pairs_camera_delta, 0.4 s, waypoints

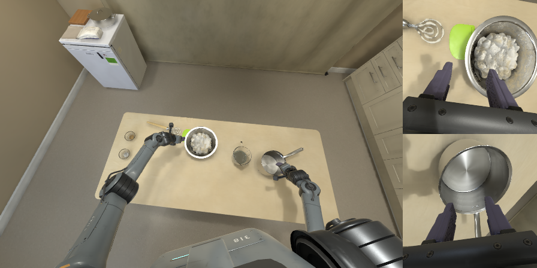R 534 229 903, 14 1 99, -51 -86 8, 50. L -158 28 977, 26 -1 97, 95 20 -25, 58. Base. Camera 1893, 0 -36 -93

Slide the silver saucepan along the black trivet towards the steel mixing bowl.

R: position x=+62 y=+42 z=+18 rotation rx=+1.5 ry=+0.1 rz=-22.6 | L: position x=+0 y=+0 z=+0 | base forward=+0 left=+0 turn_left=+0.0
